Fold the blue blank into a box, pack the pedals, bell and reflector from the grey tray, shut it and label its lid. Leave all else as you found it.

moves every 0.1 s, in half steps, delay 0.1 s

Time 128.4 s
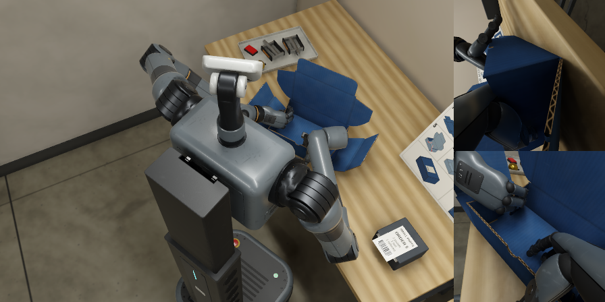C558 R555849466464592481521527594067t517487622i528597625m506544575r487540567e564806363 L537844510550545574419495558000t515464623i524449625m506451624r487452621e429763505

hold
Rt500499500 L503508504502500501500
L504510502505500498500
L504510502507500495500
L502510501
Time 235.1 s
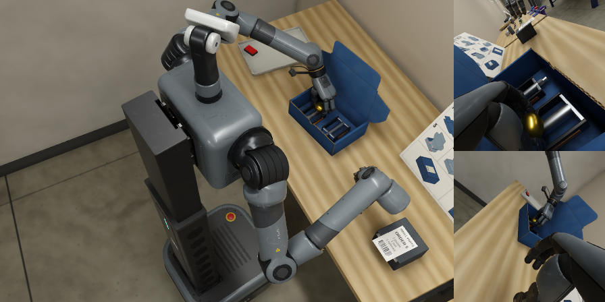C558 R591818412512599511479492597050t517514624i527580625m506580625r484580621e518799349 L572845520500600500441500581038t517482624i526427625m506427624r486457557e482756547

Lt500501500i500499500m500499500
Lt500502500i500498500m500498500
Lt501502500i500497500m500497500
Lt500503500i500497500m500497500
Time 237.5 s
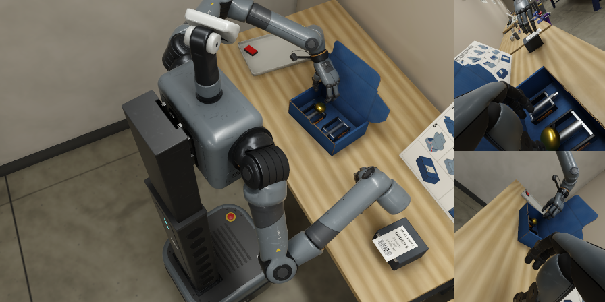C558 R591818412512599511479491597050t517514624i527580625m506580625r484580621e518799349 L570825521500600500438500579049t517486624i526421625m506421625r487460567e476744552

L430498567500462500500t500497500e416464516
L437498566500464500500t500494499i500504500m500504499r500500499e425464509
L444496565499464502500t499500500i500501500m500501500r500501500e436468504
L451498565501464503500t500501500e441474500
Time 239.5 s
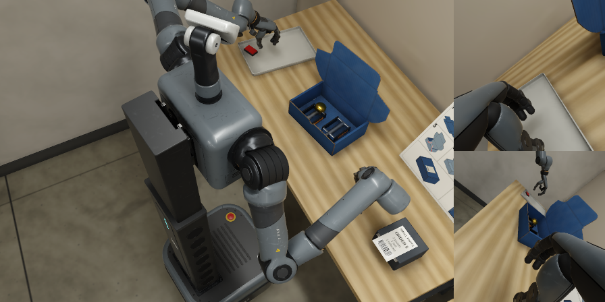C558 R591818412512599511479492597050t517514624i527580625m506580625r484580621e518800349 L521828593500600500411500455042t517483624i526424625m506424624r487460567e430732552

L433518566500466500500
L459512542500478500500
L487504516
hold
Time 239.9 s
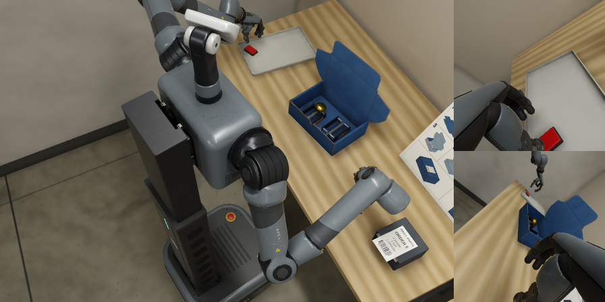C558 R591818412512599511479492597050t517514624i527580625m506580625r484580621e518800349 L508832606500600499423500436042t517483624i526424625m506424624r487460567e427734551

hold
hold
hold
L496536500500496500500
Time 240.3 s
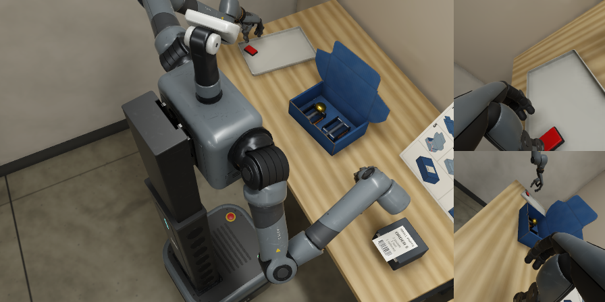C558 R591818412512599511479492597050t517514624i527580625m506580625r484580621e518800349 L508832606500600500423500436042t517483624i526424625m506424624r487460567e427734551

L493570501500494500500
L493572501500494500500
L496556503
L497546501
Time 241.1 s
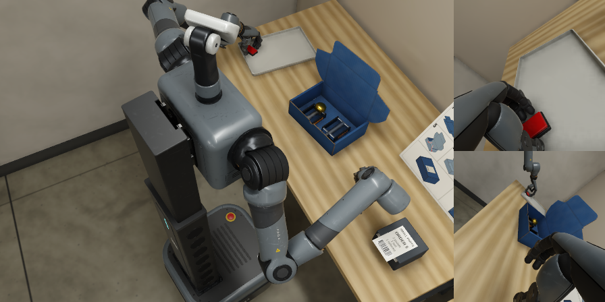C558 R591818412512599511479491597050t517514624i527580625m506580625r484580621e518800349 L507850607500600500425500433042t517483624i526424625m506425624r487460567e429748551

Lm500499501
Lt500497500i500502500m500502501
Lt500494500i500505500m500504500
Lm500505500
Lt500495500i500505500m500505500
Lt500495500i500504500m500504500
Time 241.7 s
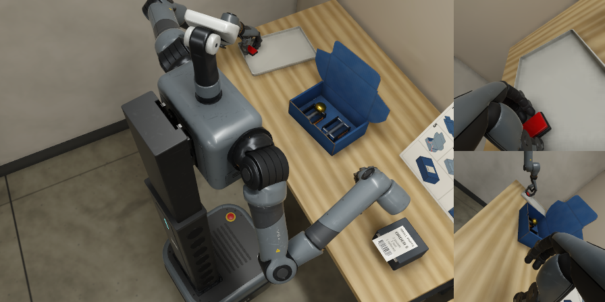C558 R591818412512599511479491597050t517514624i527580625m506580625r484580621e518800349 L507850607500600500425500433036t517480624i526428625m506428624r487460567e429749551

Lt500495500i500504500m500504500
L500506500t500499500i500502500m500505500
Lt500497499i500501500m500501500
Lt501493498i500502499m500501499r500500499
Lt501488498i500504499m500502499r500500497
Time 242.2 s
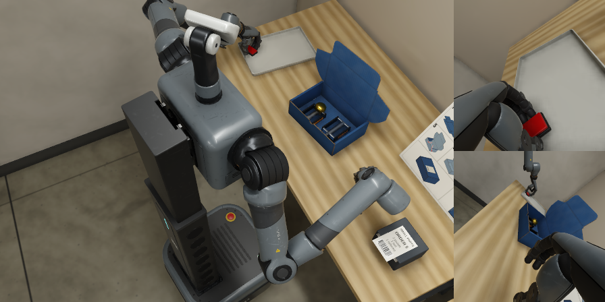C558 R591818412512599511479491597050t517514624i527580625m506580625r484580621e518800349 L507850606500600500425500433031t516480624i525431625m506432624r487460567e429748551

Lt501487498i500505499m500503499
Lm500504499r500500497
Lr500500497
Lr500500497
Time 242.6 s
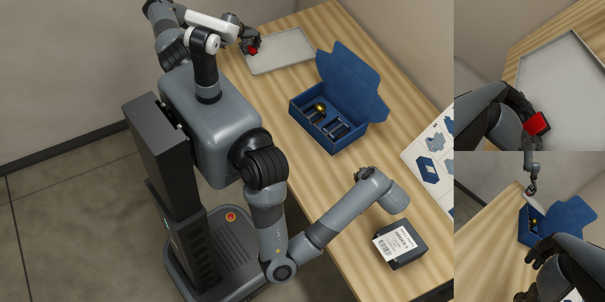C558 R591818412512599511479491597050t517514624i527580625m506580625r484580621e518800349 L507850606500600500426500433029t516477624i526431625m506431624r487460563e429748551

hold
Lr500500497
hold
hold
L498502499r500499498
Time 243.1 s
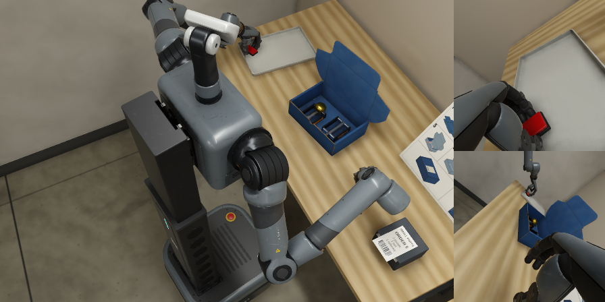C558 R591818412512599511479491597050t517514624i527580625m506580625r484580621e518800349 L507850606500600500426500433029t516477624i526431625m506431624r487460559e429748551

L498488499
L499468502e502468505
L501444503t501490498i500506499r500499499
L501428498
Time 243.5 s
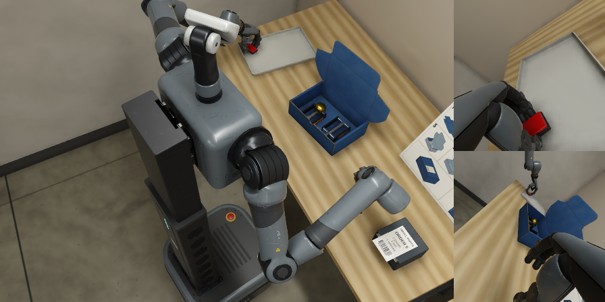C558 R591818412512599511479492597050t517514624i527580625m506580625r484580621e518799349 L507845607500600500426500433029t516477624i526431625m506431624r487459558e429745551

L499422497
L500424500
L500454500
hold
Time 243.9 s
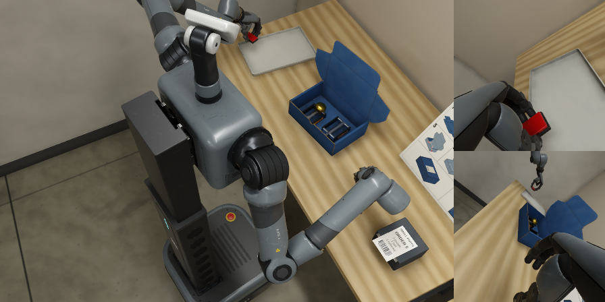C558 R591818412512599511479492597050t517514624i527580625m506580625r484580621e518799349 L507830607500600500426500433029t516477624i526431625m506431624r487458557e426733551

hold
L502500501
L506498494499504502500
L532492470500516500500
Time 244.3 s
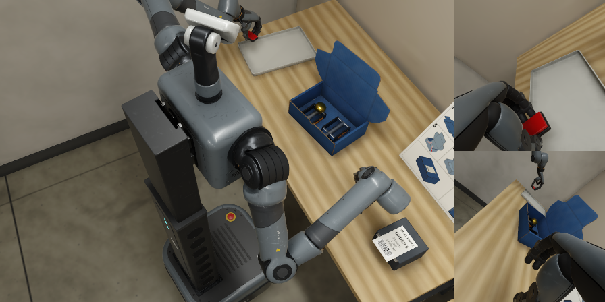C558 R591818412512599511479492597050t517514624i527580625m506580625r484580621e518799349 L507829606500600500426500433029t516477624i526431625m506431624r487458557e426732551

L560486444500530500500
L573484428500538500500
L575484425500538500500
L572486425500538500500
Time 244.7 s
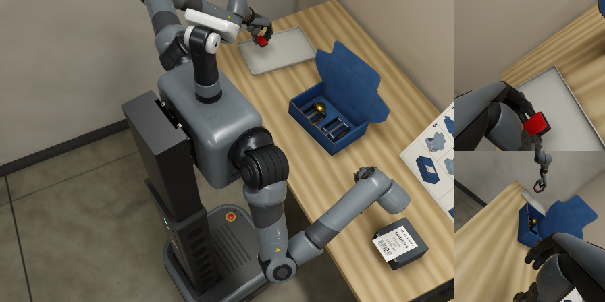C558 R591818412512599511479492597050t517514624i527580625m506580625r484580621e518799349 L519827594499600500413499451029t516477624i526431625m506431624r487458557e428731551

L570486429500538500500
L563488430500538500500e535498510
L554490429500538500500e532494508
L547490430499538497500e528492506
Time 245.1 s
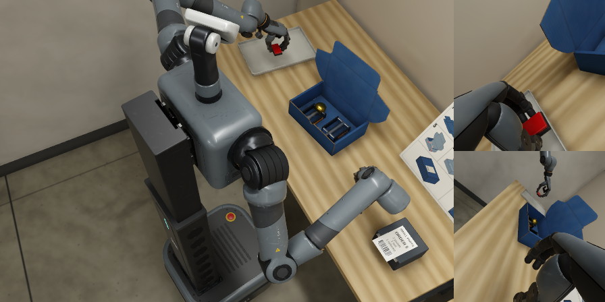C558 R591818412512599511479492597050t517514624i527580625m506580625r484580621e518799349 L533824579499600500403499477029t516477624i526431625m506431624r487458557e435731553

L540492431498538499500
L530494432500540500500
L523498433500540500500
L518498433500538500500
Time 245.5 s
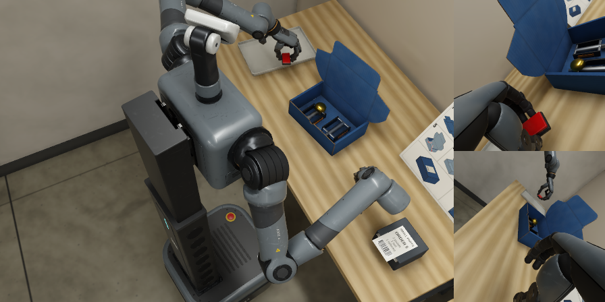C558 R591818412512599511479492597050t517514624i527580625m506580625r484580621e518799349 L541823564499600500400499506029t516477624i526431625m506431624r487458557e441730555

L519498431498538499500
L522498426498538499500
L528500419500538500500
L535500414500536500500
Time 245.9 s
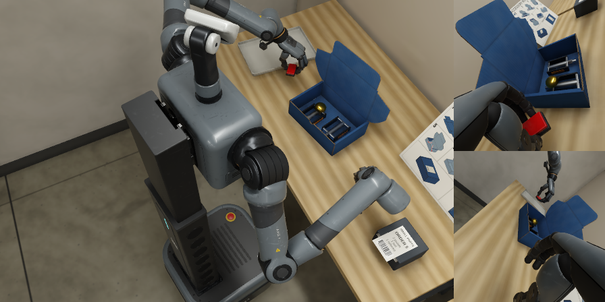C558 R591818412512599511479492597050t517514624i527580625m506580625r484580621e518799349 L546823549500600500406500534029t516477624i526431625m506431624r487458557e445732555

L541500411500534500500e551512503
L549500406500532500500e563516502
L554500404500530500500e567520498
L557500403498528499500e575522493
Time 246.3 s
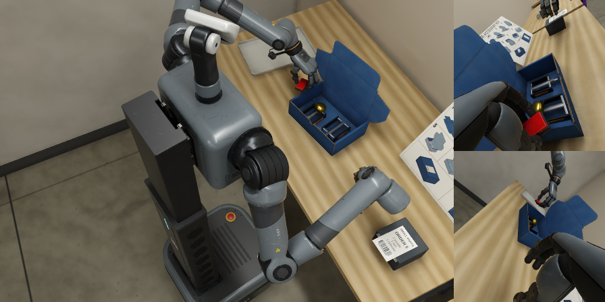C558 R591817412512599511479492597050t517514624i527580625m506580625r484580621e518800349 L555823529499600500417499556029t516477624i526431625m506431624r487458557e456735556

L557500403498526499500e577522487
L556500405500526500500e580522482
L559500404501526498500e584522475
L559502404498526499500e583526468
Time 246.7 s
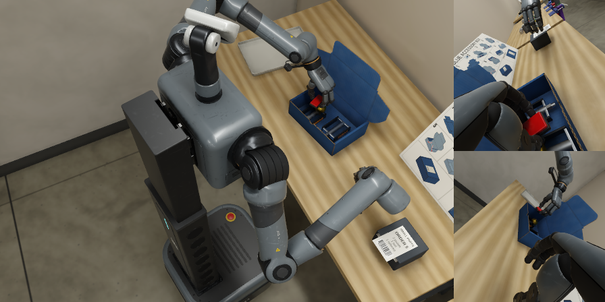C558 R591818412512599511479492597050t517514624i527580625m506580625r484580621e517799349 L567824508499600500430499572029t516477624i526431625m506431624r487458557e473740553

L556498410498524499500e579524463
L533500443498516499500e547514476
L510500481501506498500
hold
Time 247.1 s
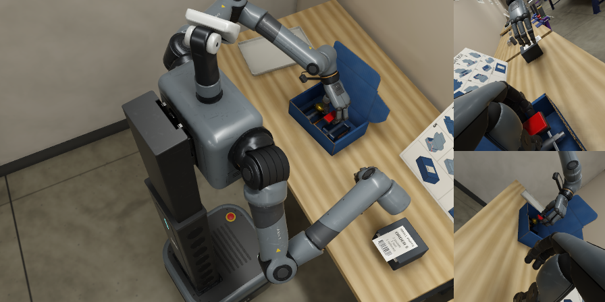C558 R591818411512599511479491597050t517514624i527580625m506580625r484580621e517799349 L577824493499600500442500581029t516477624i526431625m506431624r487458557e489744546

L496498503
L497506501
L502540501
L504574500498498499500
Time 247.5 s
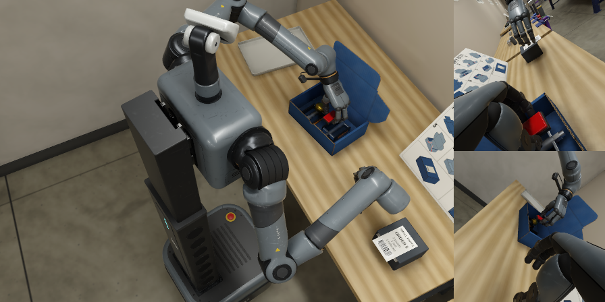C558 R591818412512599511479492597050t517514624i527580625m506580625r484580621e518799349 L577825493500600500441500581029t516477624i526431625m506431624r487458557e489744546

L503582499
L500570500
L498552499501500498500e508524489
L500536500
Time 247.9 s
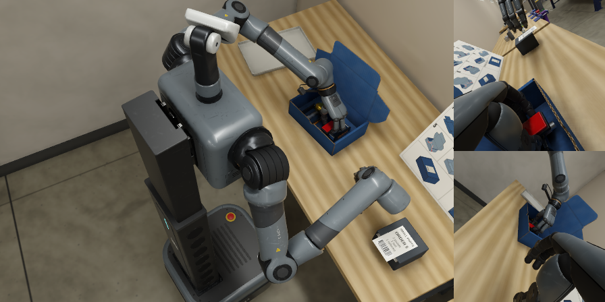C558 R591818412512599511479492597050t517514624i527580625m506580625r484580621e518799349 L577841493500600499441500581029t516477624i526431625m506431624r487458557e490754543

L500518500
hold
hold
hold
Lt501495499i500503499m500503499
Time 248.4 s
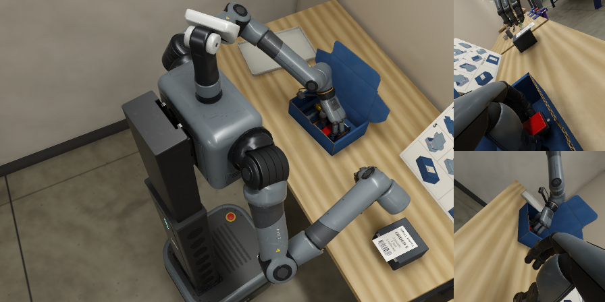C558 R591818412512599511479492597050t517514624i527580625m506580625r484580621e518799349 L577845493500600500441500581029t516477624i526431625m506431624r487458557e491756542

L501498498t500499500i500501500m500501500
Lt500501500i500499500m500499500
L501500498t500501500i500498500m500498500
Lt500502500i500497500m500497500
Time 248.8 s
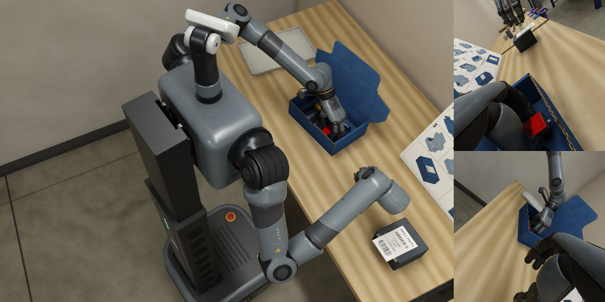C558 R591818412512599511479492597050t517514624i527580625m506580625r484580621e518799349 L577844493500600500441500581032t516479624i526430625m506430625r487458557e491756542

L501494498t500503500i500497500m500497500
L500468500i500496500m500496500r500501502
L500436500r500501505
L499410502r500501505e490446519
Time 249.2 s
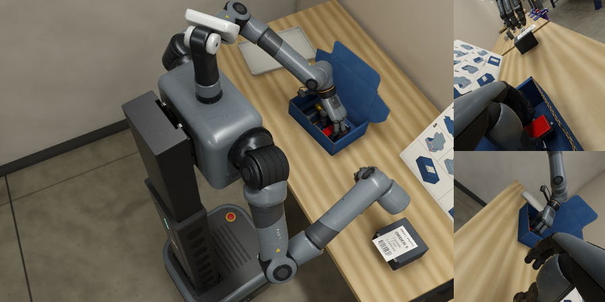C558 R591818412512599511479492597050t517514624i527580625m506580625r484580621e518800349 L577840493500600500441501581038t516481624i526426625m506427625r487459558e491755543

L497404501r500501506
L500436500r500501505
Lt501500500
L500500500r500500502
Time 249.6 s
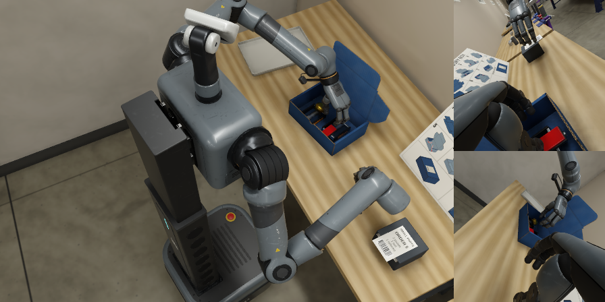C558 R591818412512599511479492597050t517514624i527580625m506580625r484580621e518799349 L577824493501600500441501581040t516482624i526425625m506425625r487460565e489745546

hold
R500498500
R498490499e500490500 L498490499502500501500e503488499
R500474500e500476500 L500474500e503474499
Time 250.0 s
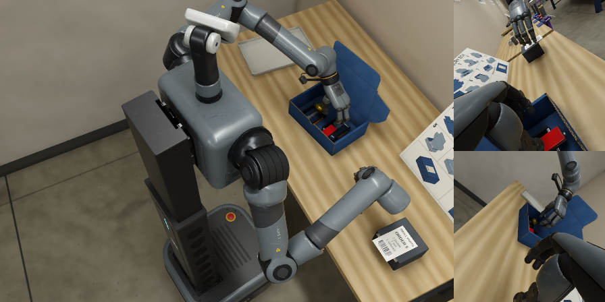C558 R591817412512599511479492597050t517514624i527580625m506580625r484580621e518799349 L577824493500600500441500580040t517482624i526425625m506425625r487460566e489745546

R500466500e500464500 L500464500e500464500
R500468500e500466500 L499468502e500466500
R500480500e500480500 L499482502e500480500
L500494500e500494500
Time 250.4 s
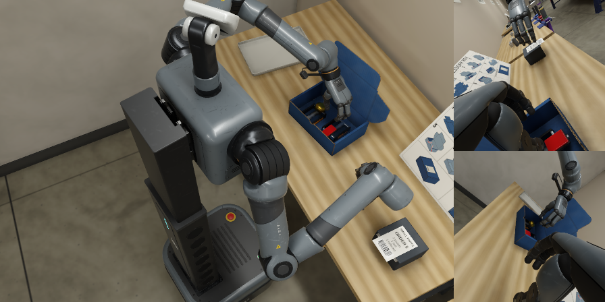C558 R591811412512599511479492597050t517514624i527580625m506580625r484580621e518793349 L577817493500600500441500581040t517482624i526425625m506425625r487460566e489738546

R500500500
hold
hold
R501498503501498498500i500499500m500499500 L494496506
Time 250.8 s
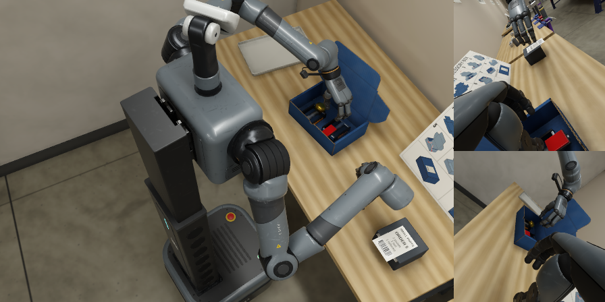C558 R591811412512599511479492597050t517514624i527580625m506580625r484580621e518792349 L577817493500600500441500581040t517482624i526425625m506425625r487460566e489738546

R507494520506488494500t500505500i500495500m500495500r500495500 L469482531500494491500
R516490538511478488500 L445466556501486485500
R517488548513472484500t500504500i500498500m500498500 L433458569499482481500e394460540
R516486550514470483500t501515498i499492499m500495499 L437456566495480484500e395460530
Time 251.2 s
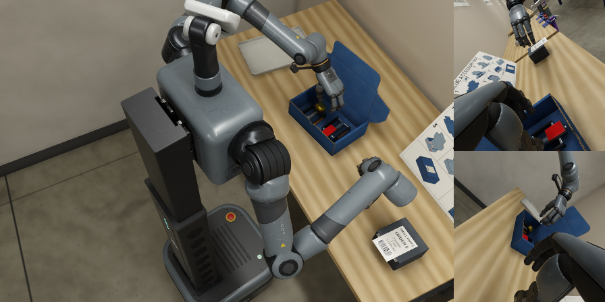C558 R594809417516597518468488594042t517517624i526576625m506576625r485576621e521793350 L570812501507600501436504577040t517482624i526425625m506425625r487460566e479734551

R520488547513470484500t500502500i500497500m500498500 L454458555489478492500
R523490546513472484500t500498500i500499500m500499500 L474460545483476498500
R524490545513472484500i500503500m500502500 L490462540479476500500
R523490546513470484500 L494464536476476503500
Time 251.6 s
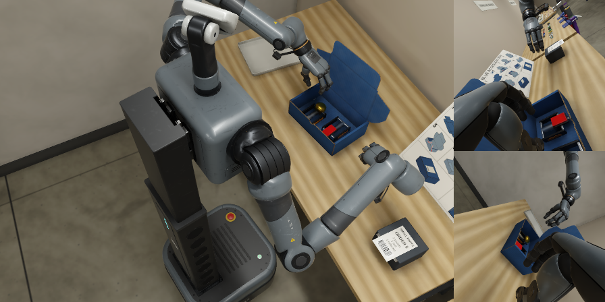C558 R598807428522592531447485583036t517521623i526573625m506574625r485576621e529793354 L561803512514599494424515564040t517482624i526425625m506425625r487460566e460727556

R522488548514470483500t500499500 L495464534473476504500
R519488549514472483500 L499464531472476505500
R520488547513472484500 L500466530474476506500
R521490545513472484500 L500466530474476506500
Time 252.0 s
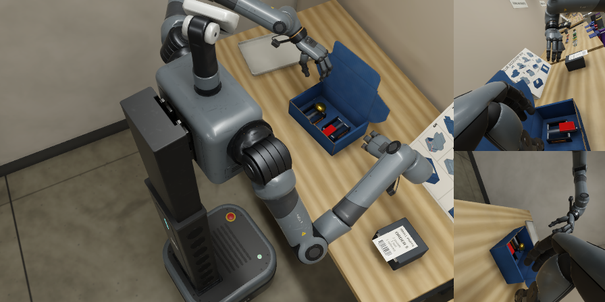C558 R603804439525586545428485568040t517518623i526575625m506575624r485576621e538792360 L561795518514596477414524545040t517482624i526425625m506425625r487460566e453725556

R523490546513472484500 L500466530472474505500
R523490546513470484500 L498466529473474504500
R521488545513470484500 L497466530475476505500
R520488547513472484500 L498466529475476505500
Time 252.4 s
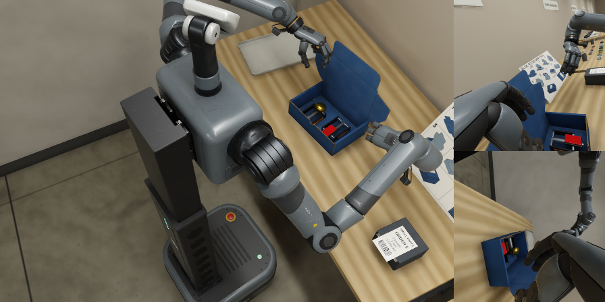C558 R608802449523578559414489549040t517518623i526575625m506575624r485576621e547790366 L561788524517591461407527523040t517482624i526425625m506425625r487460566e447724556

R522488548513472484500 L498466529473476504500
R523490546513472484500 L498468529473476504500e480486496
R523490546514472483500 L498468529472476505500
R522490544513474484500 L498466529474476506500
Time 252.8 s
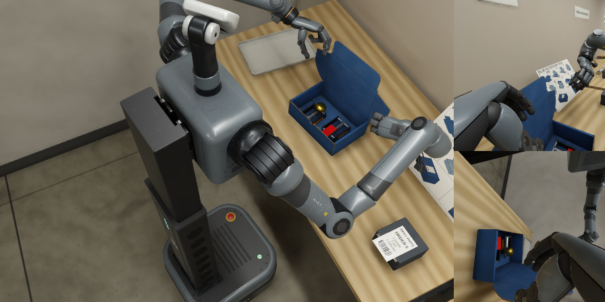C558 R613799459518569570404496529040t517518623i526575625m506575624r485576621e556787375 L560780530523582448404527500040t517482624i526425625m506425625r487460566e443722555

R513494527507484490500 L496468528475476505500
R504496509504494497500 L498466529475476505500
R498498499 L503470529475476505500
L512472529476476503500
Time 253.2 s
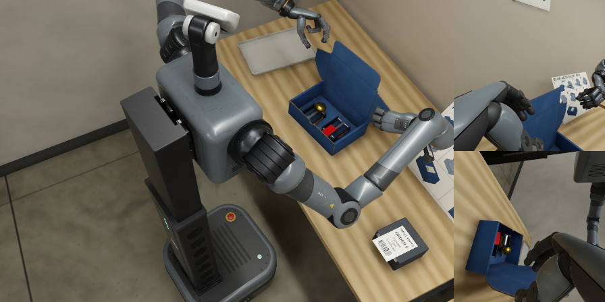C558 R615798465514564575402500518040t517518623i526575625m506575624r485576621e561784381 L560773536531572437405521478040t517482624i526425625m506425625r487460566e439719554

L529486530480482503500
L551498532485486503500
L576512532
L588520531e583530511
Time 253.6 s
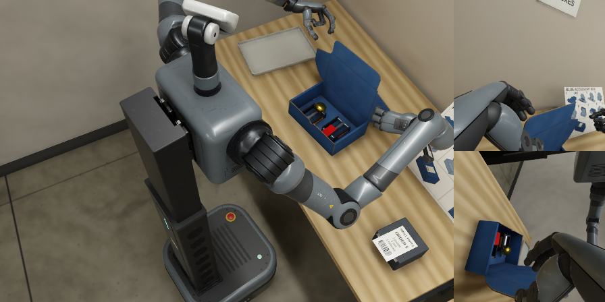C558 R615798464514564575402500519040t517518623i526575625m506575624r485576621e561784381 L568770542537563432408515463040t517482624i526425625m506425625r487460566e442720555

L558516518500500500500
L522506505
hold
hold
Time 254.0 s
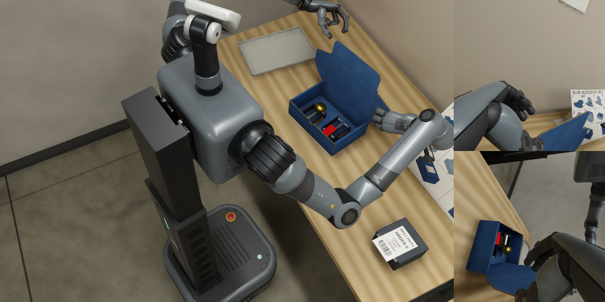C558 R616798464514564575402500519040t517518623i526575625m506575624r485576621e561784381 L579773545537563432408514463040t517482624i526425625m506425625r487460566e454725556

hold
hold
R504502502
R502502501 L502500501
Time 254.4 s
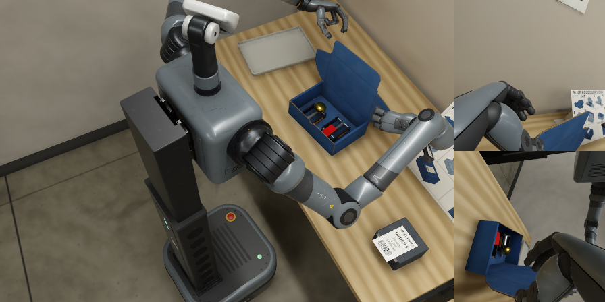C558 R615798464514564575402500519040t517518623i526575625m506575624r485576621e561784381 L579773545537563432408515463040t517482624i526425625m506425625r487460566e454725556

R500500500
hold
hold
hold
L512520474t500495500i499505500m500505500
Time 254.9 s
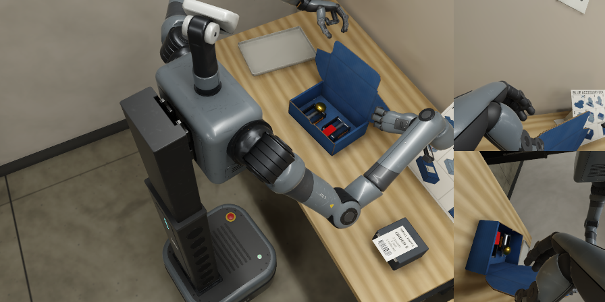C558 R615798465514564575402500519040t517518623i526575625m506575624r485576621e561784381 L579773546537563432408515463040t517482624i526425625m506425625r487460566e454725556

L523540453500498500500
L524542452t500495500i499505500m500505500
L519530465t500495500i499506500m500505500
L509518480501500498500t500496500i499506500m500505500
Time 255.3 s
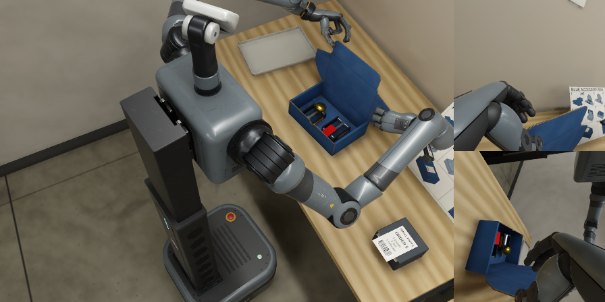C558 R615798465514564575402500519040t517518623i526575625m506575624r485576621e561784381 L582779539538563433409515462031t517477624i526430625m506430625r487460566e458726556

L499508493503500495500t500495500i499506500m500505500
L495502497503500495500t500495500i499506500m500505500
L495500497503500495500i499506500m500505500
L496498498501500494500t500495500i499506500m500505500
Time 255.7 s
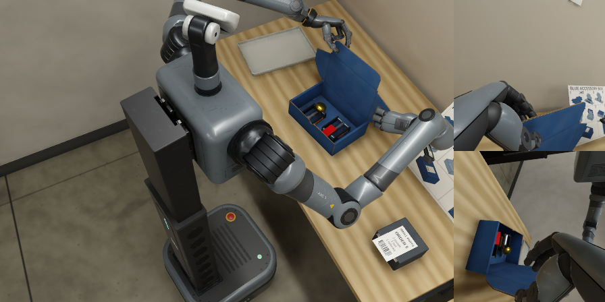C558 R615798465514564575402500519040t517518623i526575625m506575624r485576621e561784381 L583782536539563433409518463019t517472624i525437625m506436625r487460566e459728556

L496500498501500494500t500495500i499506500m500505500
L496502498503500495500t500495500i499506500m500505500
R500500500 L495502497503500495500t500495500i499507500m500505500
L496500495503500490500t499495500m500505500
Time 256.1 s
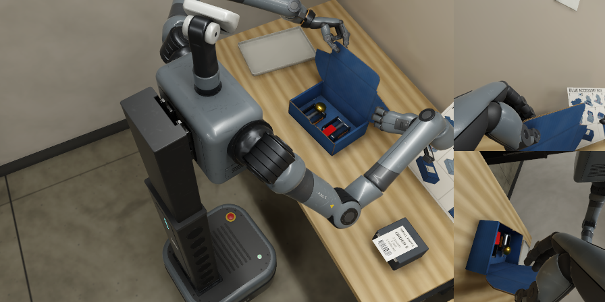C558 R616798464514564575402500519040t517518623i526575625m506575624r485576621e561784381 L583782535542563435410522463007t517467624i524444625m506442625r487460566e457730556

L492502493505500487500t499499500i500502499m500505500
L489504492507500479500t500493498i500506498m500502499
L485506490512500470500t501488495i499509496m500503497r500500497
L483508489514500466500t502481493i499509496m500504496
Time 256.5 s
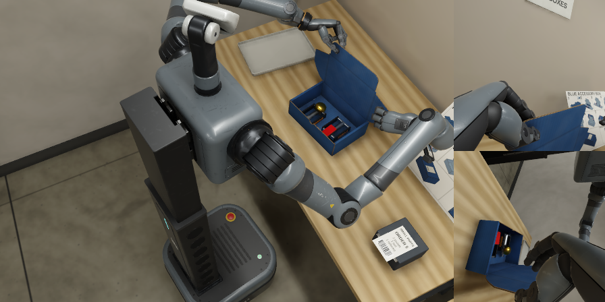C558 R616798464514564575402500519040t517518623i526575625m506575624r485576621e561784381 L581782534548561437412533464002t517466624i524447626m506447625r487460566e452736556

L482508490515498465500i499509496r500500497
L483510493515498465500m500502499r500500497e458622455
L484514496515498465500t501483494r500500497e467630439
L484518496515498465500e477632421
